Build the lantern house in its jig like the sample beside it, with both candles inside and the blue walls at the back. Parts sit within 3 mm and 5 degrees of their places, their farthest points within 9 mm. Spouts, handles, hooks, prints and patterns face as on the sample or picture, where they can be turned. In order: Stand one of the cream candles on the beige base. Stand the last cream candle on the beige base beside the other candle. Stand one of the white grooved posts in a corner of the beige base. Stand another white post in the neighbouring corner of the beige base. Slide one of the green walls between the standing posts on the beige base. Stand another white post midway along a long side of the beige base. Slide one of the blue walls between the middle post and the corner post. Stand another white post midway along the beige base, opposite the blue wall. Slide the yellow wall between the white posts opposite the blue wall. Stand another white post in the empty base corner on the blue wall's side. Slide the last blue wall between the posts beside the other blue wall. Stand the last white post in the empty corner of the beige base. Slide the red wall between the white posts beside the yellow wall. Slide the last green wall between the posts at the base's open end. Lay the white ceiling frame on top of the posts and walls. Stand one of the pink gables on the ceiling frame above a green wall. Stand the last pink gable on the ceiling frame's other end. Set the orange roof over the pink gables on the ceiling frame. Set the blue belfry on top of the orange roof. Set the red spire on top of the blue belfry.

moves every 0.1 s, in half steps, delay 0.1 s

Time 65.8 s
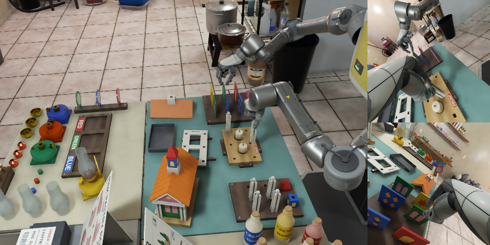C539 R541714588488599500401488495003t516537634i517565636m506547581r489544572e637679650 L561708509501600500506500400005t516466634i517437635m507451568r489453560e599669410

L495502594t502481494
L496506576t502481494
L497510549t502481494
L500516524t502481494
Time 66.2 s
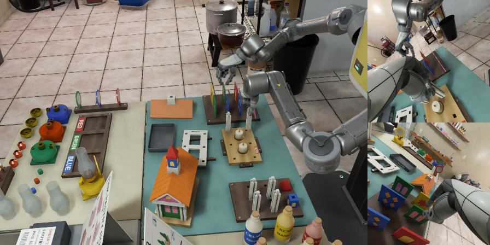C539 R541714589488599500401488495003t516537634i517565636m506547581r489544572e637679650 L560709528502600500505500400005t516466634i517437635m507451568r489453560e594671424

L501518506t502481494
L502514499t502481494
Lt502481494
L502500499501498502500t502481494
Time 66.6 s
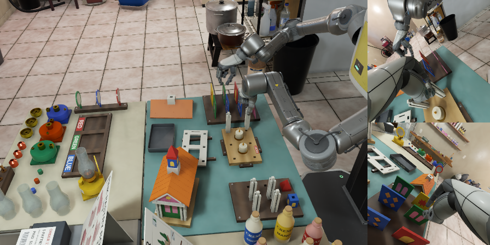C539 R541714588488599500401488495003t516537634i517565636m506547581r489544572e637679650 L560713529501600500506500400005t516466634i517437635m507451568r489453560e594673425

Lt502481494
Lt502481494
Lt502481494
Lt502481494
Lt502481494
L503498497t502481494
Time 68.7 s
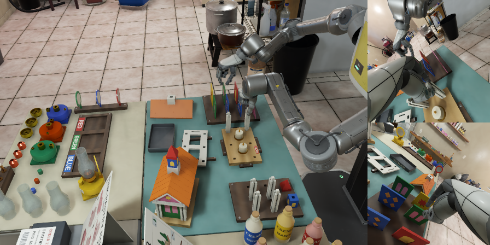C539 R541715588488599500401488495003t516537634i517564636m506547581r489544572e637680650 L560713529501600501507501400005t516465633i517437635m507451568r489453560e595674424

R501530497i501495500 L501500497506498499500t502481494
R502526499i501495500 L501504497t502481494
R502518499t500503501i500495500 L502508499t502482494
R504508498i500495500 L504510498t502481494
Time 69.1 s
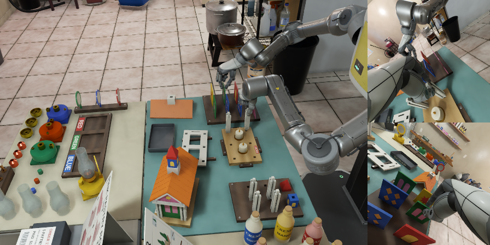C539 R541721589488599500401488495000t517540634i518559636m506547581r489544572e638683649 L560714529502600504508504400005t516465634i517437635m507451568r489453560e596676423

Rt500499500i500497499 L504510498t502481494
Rt501516493i503482492m501500498r500500498 L501512497t502481494
Rt504533483i506469483m501500496r500500497 L502518499t502481494
R499500498t507546473i509462474r500500497 L502518499t502481494
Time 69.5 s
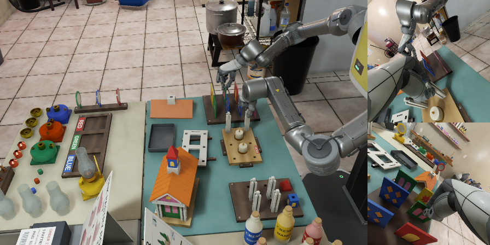C539 R541721588488599500401488495000t517539635i518553635m507547579r489544571e639683649 L560716529501600504508504400005t516465634i517437635m507451568r489453560e597677423

Rt507545474m500500497r500500497 L504516498t502482494
Rt506544474i509460473m500500497r500500497 L503512497t502482494
Rt506543475m500500497r500500497 L503512497t502482494
Rt506542475m500500497r500500497 Lt502482494
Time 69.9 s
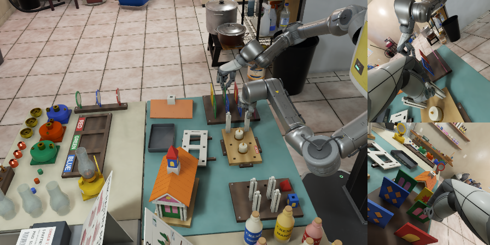C539 R541721588488599500401488495000t517543633i518555635m507547574r489544566e638683649 L560717529501600504508504400005t516465633i517437635m507451568r489453560e597677424

Rt506542475m500500497r500501497 Lt502482494
R502496499t506542475m500500497r500501497 Lt501486496i502514496
R502486499t506542475m500500497r500501497 L503508497t501495499i501505499
R502474499t506542475m500500497 L502504499t500501500i500499500
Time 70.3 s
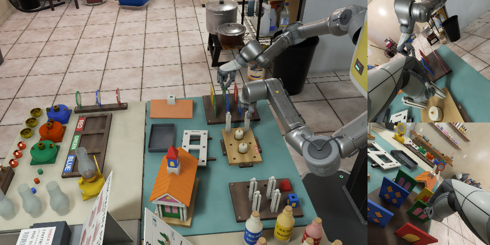C539 R541721589488599500401488495000t517543633i518555635m507547571r489545562e638683649 L560717529501600504508504400005t516465633i517436636m507451568r489453560e597677424

R501464497498492501500t506542475m500501497r500501498 L502502499
R501456497498482501500t506542475r500502499 Lt500501500
R503444497500474500500t506542475 Li500499500
R503434492500466500500t506542475 Lt500502500i500497500
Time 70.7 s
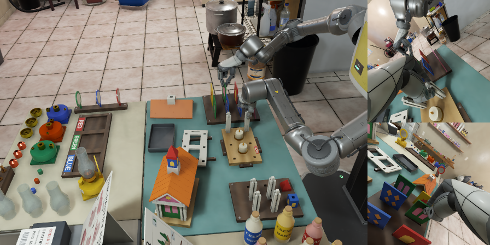C539 R540714588488599498402487487000t517543633i518555635m507548568r489546560e638675653 L560717529502600504508504400008t516468634i517435635m507451568r489453560e597677424

R504428485499462498500t506542475 L503498497t499507500i499490500m500501503r500501503
R505428481497462499500t506542475 L503494497t498510500i499490500m500502505r500501506
R506432469497460499500t506542475 L502482499t499506500m500501508r500501506
R507438460498460501500t506542475 L502470499t500501500r500501506
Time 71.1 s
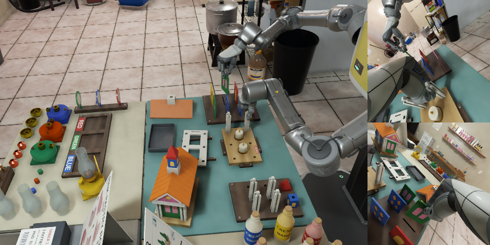C539 R541700585489599495409488461000t517543633i518555635m507548568r489547560e635660657 L560717529502600504508504400020t514475634i516426635m507453572r489455565e596677423

R508450448500460500500t506542475 L504458498m500499504r500501505
R510464439499462498500t506542475 L502452495m500500502r500502504
R512476432499462498500t506542475 L499458477m499500502r500501502
R511484430497460499500t506542475 L498470455i500502500m499500503
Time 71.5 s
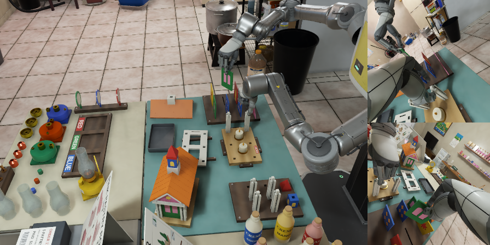C539 R543690574491599492424488436000t517543633i518555635m507548568r489547560e627654655 L560708529501600504508504400020t514475634i516424635m507453577r489456571e595672422

R510484428497460499500t506542475 L496482425498500501500
R512484427499460498500t506542475 L494492402t500495500i501507499m500500501r500500499
R512486427499460498500t506542475 L491496390t500500501i500502500m500500501r500500501
R512486427500462500500t506542475 L492496388498502501500t500501500r500500501
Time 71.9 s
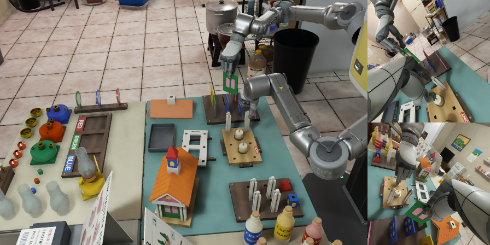C539 R544688559495599489445488417000t517543633i518555635m507548568r489547560e617654649 L558705512501600503508503400016t515473634i517428635m506453579r489457571e601669407

R511486430500462500500t506542475 L491496386t500494499i500506499m500500499r500500499
R511486430499462498500t506542475 L492496388t500498500i499500500m500500501r501500500e540470432
R513486429499460498500t506542475 L492496388497502499500m500500501r501500500
R511486430499460498500t506542475 L490496387r500500501
